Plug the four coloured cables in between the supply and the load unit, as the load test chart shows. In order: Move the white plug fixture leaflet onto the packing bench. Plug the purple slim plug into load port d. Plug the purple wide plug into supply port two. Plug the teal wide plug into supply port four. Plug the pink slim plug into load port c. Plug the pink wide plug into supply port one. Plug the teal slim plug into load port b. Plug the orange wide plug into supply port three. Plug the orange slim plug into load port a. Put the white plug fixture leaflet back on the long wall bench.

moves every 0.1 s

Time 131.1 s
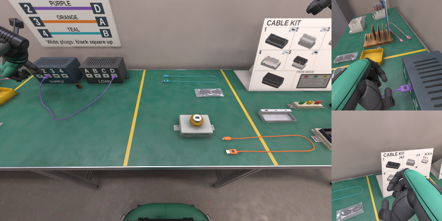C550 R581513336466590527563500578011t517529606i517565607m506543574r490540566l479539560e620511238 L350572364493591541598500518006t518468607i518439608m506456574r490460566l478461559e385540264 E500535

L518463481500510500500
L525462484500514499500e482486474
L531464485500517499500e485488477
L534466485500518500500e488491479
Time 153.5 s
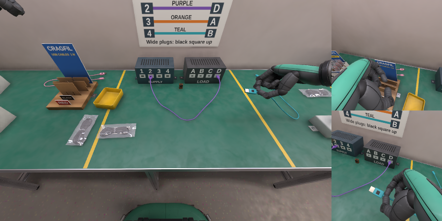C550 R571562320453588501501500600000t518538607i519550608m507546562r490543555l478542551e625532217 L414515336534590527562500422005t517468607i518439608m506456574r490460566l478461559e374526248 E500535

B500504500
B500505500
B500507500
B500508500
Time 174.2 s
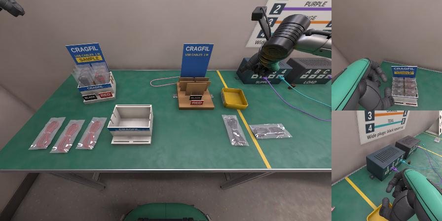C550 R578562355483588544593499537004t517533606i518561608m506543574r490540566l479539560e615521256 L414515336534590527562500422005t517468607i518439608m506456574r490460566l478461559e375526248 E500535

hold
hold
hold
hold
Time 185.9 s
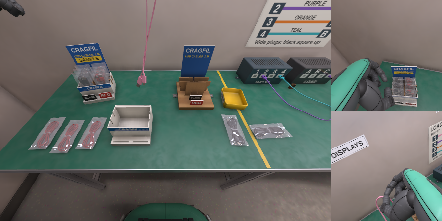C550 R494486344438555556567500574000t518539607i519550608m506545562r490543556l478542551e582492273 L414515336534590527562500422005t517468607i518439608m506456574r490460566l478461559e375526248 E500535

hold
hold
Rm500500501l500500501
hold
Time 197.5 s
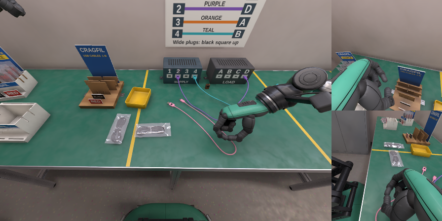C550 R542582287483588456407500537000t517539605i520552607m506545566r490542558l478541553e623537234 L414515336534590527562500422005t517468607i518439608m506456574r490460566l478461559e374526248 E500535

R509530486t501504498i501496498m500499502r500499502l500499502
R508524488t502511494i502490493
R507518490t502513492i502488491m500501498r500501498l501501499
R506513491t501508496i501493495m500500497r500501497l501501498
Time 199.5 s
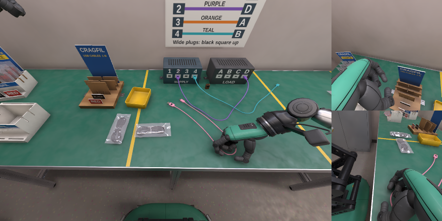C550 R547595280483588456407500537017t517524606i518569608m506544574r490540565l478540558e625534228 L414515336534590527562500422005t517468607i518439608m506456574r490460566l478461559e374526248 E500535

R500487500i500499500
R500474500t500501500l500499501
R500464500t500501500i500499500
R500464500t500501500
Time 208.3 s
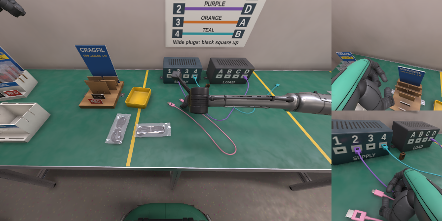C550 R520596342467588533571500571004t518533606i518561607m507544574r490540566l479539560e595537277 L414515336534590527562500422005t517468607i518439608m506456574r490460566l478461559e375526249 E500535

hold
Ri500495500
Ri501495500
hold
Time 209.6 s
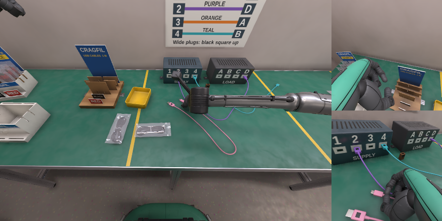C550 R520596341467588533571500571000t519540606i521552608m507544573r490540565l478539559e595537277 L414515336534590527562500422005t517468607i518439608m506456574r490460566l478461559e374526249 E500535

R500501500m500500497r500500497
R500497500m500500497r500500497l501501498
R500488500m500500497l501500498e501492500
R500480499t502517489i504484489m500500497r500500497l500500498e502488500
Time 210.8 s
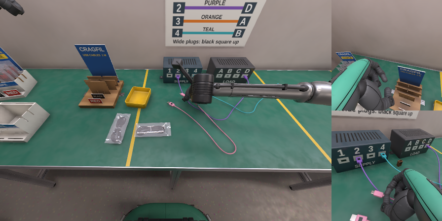C550 R520586341467588533571500571000t518540607i519551608m507545563r490542557l478541551e596532277 L414514336534590527562500422005t517468607i518439608m506456574r490460566l478461559e375526248 E500535

Rr500502499
hold
hold
hold
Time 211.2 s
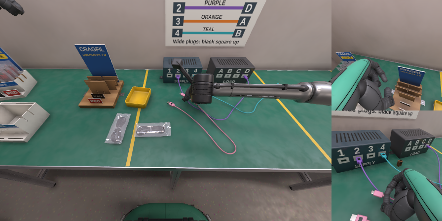C550 R520586341467588533571500571000t518540607i519551608m507545563r490543556l478542551e596532277 L414514336534590527562500422005t517468607i518439608m506456574r490460566l478461559e375526248 E500535

hold
R503494500500502500500
R507487501500505500500
R513477502500508500500
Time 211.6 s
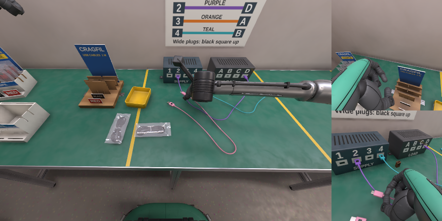C550 R521584341468588534573500568000t518540607i519551608m507545563r490543556l478542551e596531277 L414514336534590527562500422005t517468607i518439608m506456574r490460566l478461559e375526248 E500535

R518471503500511500500
R525467504500514499500e504485496
R531468505500517499500t501512493i502489493e503483496
R536475506499519500500t502514491i503488491
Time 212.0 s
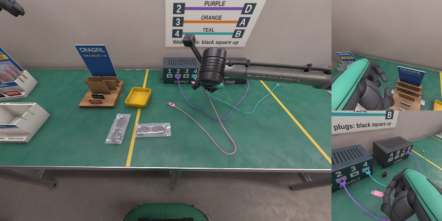C550 R531571343475588540585500553000t518540607i519551608m507545563r490543556l478542551e598526275 L414515336534590527562500422005t517468607i518439608m506456574r490460566l478461559e374526248 E500535

R540485507499519500500t502515490i503486489
R543492508499519499500t502515491i503487490
R545497508500519499500t501513492i502488492
R546500508500519499500t501511493i502490493e509499492
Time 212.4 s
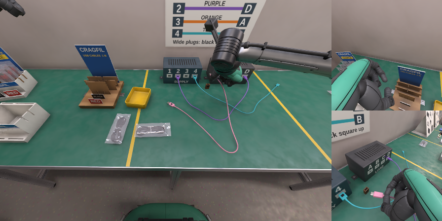C550 R549567347487589544596500528000t518540607i519551608m507545563r490543556l478542551e602525272 L414515336534590527562500422005t517468607i518439608m506456574r490460566l478461559e374526248 E500535

R546501508499519499500t501510494i502491494e506498494
R545502508499519499500e505501495
R543506508500519500500e503503497
R540515508500519500500
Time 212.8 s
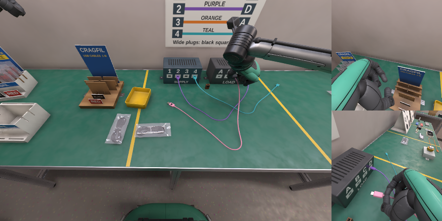C550 R569569350500589545600500500000t518540607i519551608m507545563r490543556l478542551e604526270 L414515336534590527562500422005t517468607i518439608m506456574r490460566l478461559e374526248 E500535

R536523508500518499500
R528527509500515499500
R520528511500512500500i502490493
R512522512500508500500
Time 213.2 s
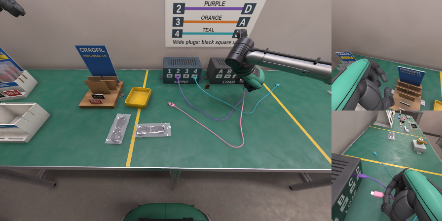C550 R582579354510590544598500478000t518540607i519551608m507545563r490543556l478542551e602530272 L414515336534590527562500422005t517468607i518439608m506456574r490460566l478461559e374526248 E500535

R507514513500505499500
R503506511t501513492i502488491
R501502508t501510494i502491493
hold
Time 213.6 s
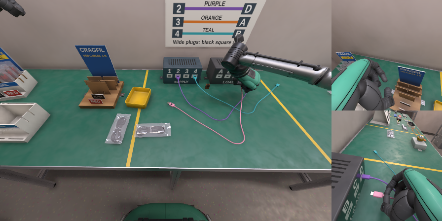C550 R584583359512590543596499474000t518540607i519551608m507545563r490543556l478542551e599532275 L414515336534590527562500422005t517468607i518439608m506456574r490460566l478461559e374526248 E500535

R500500501i502491494
hold
hold
hold
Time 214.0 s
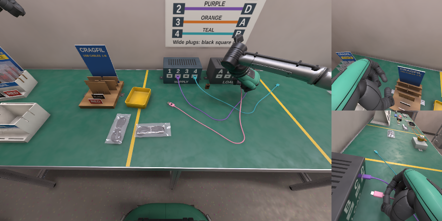C550 R584583359512589543597499474000t518540607i519551608m507545563r490543556l478542551e599532275 L414515336534590527562500422005t517468607i518439608m506456574r490460566l478461559e374526248 E500535

hold
hold
R500500500499503501500
R500500501497506502500
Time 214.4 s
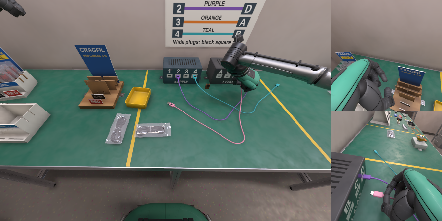C550 R584583359512590542596500472000t518540607i519551608m507545563r490543556l478542551e598532275 L414515336534590527562500422005t517468607i518439608m506456574r490460566l478461559e374526248 E500535

R500500503497507502500e490497508
R500500502497506502500
R500500501498504501500
hold
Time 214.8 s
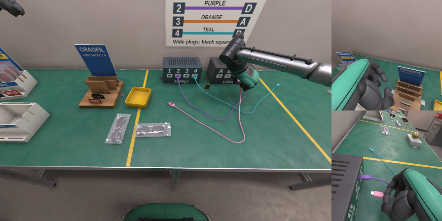C550 R584584360513592537593501464000t518540607i519551608m507545563r490543556l478542551e595532278 L414515336534590527562500422005t517468607i518439608m506456574r490460566l478461559e375526248 E500535

hold
hold
hold
R500499505
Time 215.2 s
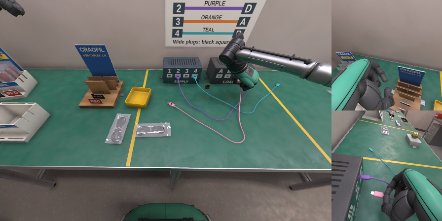C550 R584584360514592537593501464000t518540607i519551608m507545563r490543556l478542551e595532278 L414515336534590527562500422005t517468607i518439608m506456574r490460566l478461559e374526248 E500535

R500499510
R499499513499500500500
R500500512
R500500510
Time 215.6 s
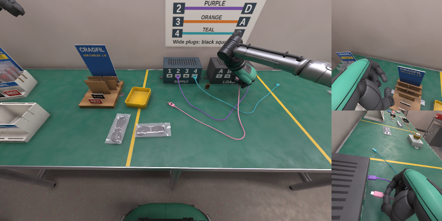C550 R584584364513592536593501464000t518540607i519551608m507545563r490543556l478542551e591532281 L414515336534590527562500422005t517468607i518439608m506456574r490460566l478461559e375526248 E500535

R500500508
R500499506500499500500
R501499505500497500500
R502499504501493500500
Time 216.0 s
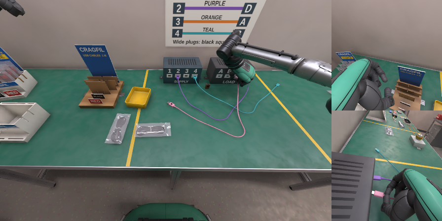C550 R584584367513592536594500466000t518540607i519551608m507545563r490543556l478542551e589532282 L414515336534590527562500422005t517468607i518439608m506456574r490460566l478461559e375526248 E500535

R504500503501490500500t501511494i502490493
R505500503500489500500t502513492i503488491
R504500504500490500500t502514491i503486490
R503500504500494500500t502516490i503485489
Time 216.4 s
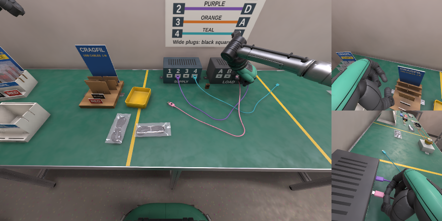C550 R585584368508592538598500479000t518540607i519551608m507545563r490543556l478542551e593532279 L414515336534590527562500422005t517468607i518439608m506456574r490460566l478461559e375526249 E500535

R502500504501497500500t503518488i504483487
Rt503519487i504482486
R501501504500500500500
hold
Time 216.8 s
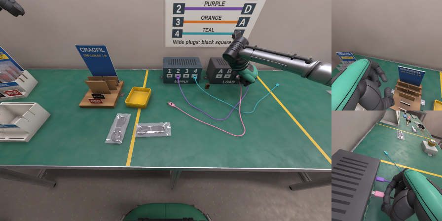C550 R585583368507592539598500482000t518541607i519551608m507545563r490543556l478542551e594532279 L414515336534590527562500422005t517468607i518439608m506456574r490460566l478461559e375526249 E500535

hold
R500501506502501500500
R500501508503502500500
R500501509503502500500
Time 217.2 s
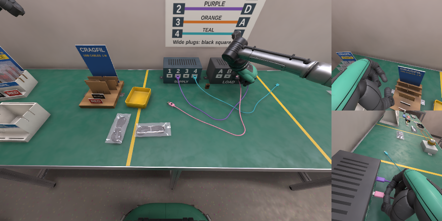C550 R585584369508591540598500480000t518541607i519551608m507545563r490543556l478542551e594532279 L414515336534590527562500422005t517468607i518439608m506456574r490460566l478461559e375526249 E500535

R500501509503501500500
R500502507
hold
hold
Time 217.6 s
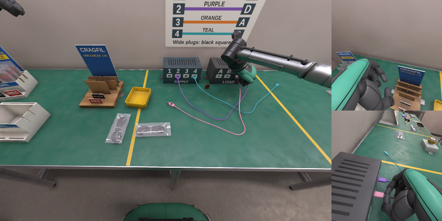C550 R585584370508590542598501480000t518541607i519551608m507545563r490543556l478542551e594533280 L414514336534590527562500422005t517468607i518439608m506456574r490460566l478461559e375526249 E500535

hold
R500501505t503517488i504484488m500500501r500500501
R500500505t501507494i501494494m500500504r500499502l501498502
R500500503t500496499i499505498m499499509r500499505l500499505
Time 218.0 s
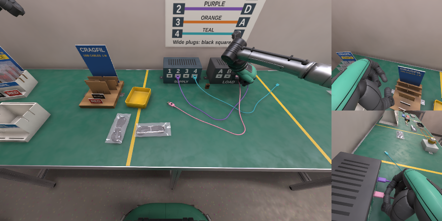C550 R585584370508590542598501480000t518541607i519551608m507545563r490543556l478542551e594533279 L414515336534590527562500422005t517468607i518439608m506456574r490460566l478461559e375526249 E500535

R500500502t500492501i499509500m499499507r500498505l500498505
R500499500t500491502i499509501r500499504l500499504
R500498499t501491502i499506501m500500502l500500502e501495499
R500495498t502492501i500502500m500500502r500500502l501500502
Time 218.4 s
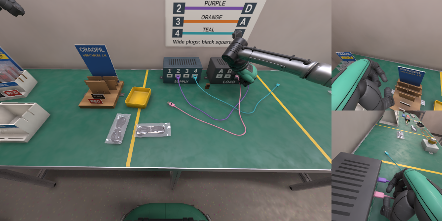C550 R585583369508590543598501480003t516534606i518561608m506544571r490541562l478539557e594532278 L414515336534590527562500422005t517468607i518439608m506456574r490460566l478461559e374526248 E500535

R500491497t502495501m500500502r500500502
R501485492t501500500i500499500m500500502l500500502
R501480487t500503500m500500502r500500502l500500502
R501476483500498501500
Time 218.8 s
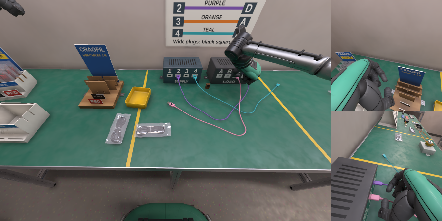C550 R586578366508590543598501480006t518531607i518561608m506543573r490541564l478539559e597529276 L414515336534590527562500422005t517468607i518439608m506456574r490460566l478461559e375526248 E500535

R500475483500495501500
R500477484499491500500r500499501
R501480487499488500500
R501483489500485500500r500499501
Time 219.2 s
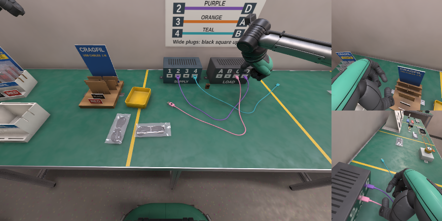C550 R586568359503590543600501492004t518533606i518561608m506543574r490541566l478539560e605526269 L414515336534590527562500422005t517468607i518439608m506456574r490460566l478461559e375526248 E500535

R501485490500484500500e518493479
R501488490500485500500
R501491490500487500500
R501494492500490500500
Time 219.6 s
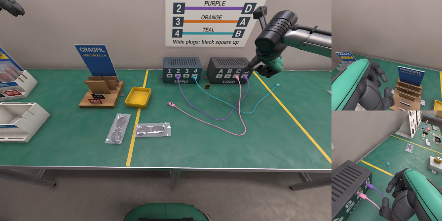C550 R586563355494590543599501513004t518533606i518561608m506543574r490540566l478539560e611524261 L414515336534590527562500422005t517468607i518439608m506456574r490460566l478461559e374526248 E500535

R500496495500494500500
R500498498500497500500
hold
hold
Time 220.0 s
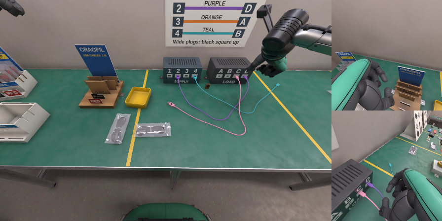C550 R585562354491590542598501519004t518533606i518561608m506543574r490540566l478539560e613524258 L414515336534590527562500422005t517468607i518439608m506456574r490460566l478461559e374526248 E500535

hold
B500502500
B500509500
B500519499
R497498500 B501530499
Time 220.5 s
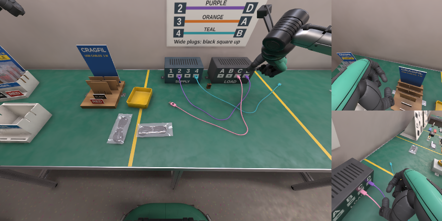C550 R585563354491590542598501519004t518533606i518561608m506543574r490540566l478539560e612524258 L414514336534590527562500422005t517468607i518439608m506456574r490460566l478461559e373526249 E500535

B501540499
B501548499
B501554498
B502559498
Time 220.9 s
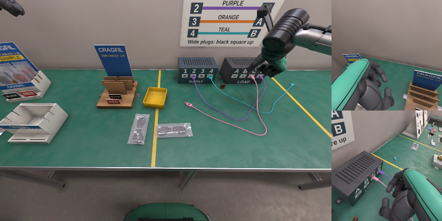C550 R585562354491590542598501519004t518533606i518561608m506543574r490540566l478539560e613524259 L414515336534590527562500422005t517468607i518439608m506456574r490460566l478461559e374526248 E500535

B501563498
B501565498
B501566498
B502564498
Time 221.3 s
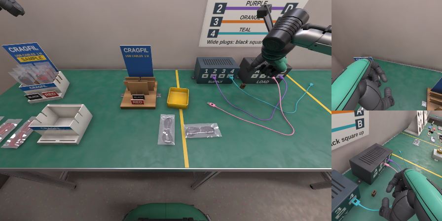C550 R586562354491590542598501519004t518533606i518561608m506543574r490540566l478539560e613524259 L414515336534590527562500422005t517468607i518439608m506456574r490460566l478461559e375526249 E500535

B502560498
B501554498
B501548499
B501540499
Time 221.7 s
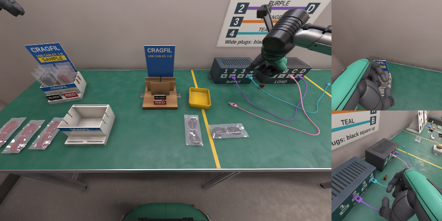C550 R586562354492590542598500519004t518533606i518561608m506543574r490540566l478539560e614524259 L414515336534590527562500422005t517468607i518439608m506456574r490460566l478461559e375526248 E500535

B501531499
B500520499
B500510500
hold
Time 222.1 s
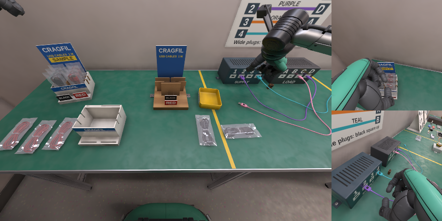C550 R586562354492590542598500519004t518533606i518561608m506543574r490540566l478539560e614524259 L414515336534590527562500422005t517468607i518439608m506456574r490460566l478461559e375526248 E500535

hold
hold
hold
R499501497500498500500t500498500i500502500
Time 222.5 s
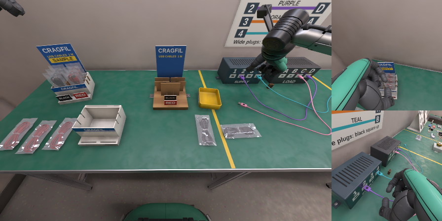C550 R586562354491590542598501519004t518533606i518561608m506543574r490540566l478539560e613524259 L414515336534590527562500422005t517468607i518439608m506456574r490460566l478461559e374526248 E500535

R501504493500495500500t499495500i499504500
R504507488501491500500t500496500
R504510484501488500500
R503513482501484501500t500499500i500501500
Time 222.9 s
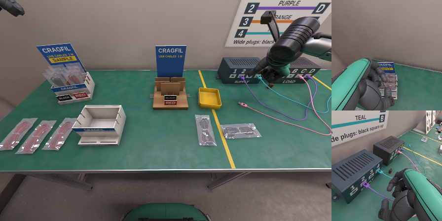C550 R586565350487590542595500530010t517529606i517565608m506543574r490540566l478539560e617526252 L414515336534590527562500422005t517468607i518439608m506456574r490460566l478461559e374526248 E500535

R503516482501482501500
R504518485501481501500
R505519487501480501500
R505522485501480501500
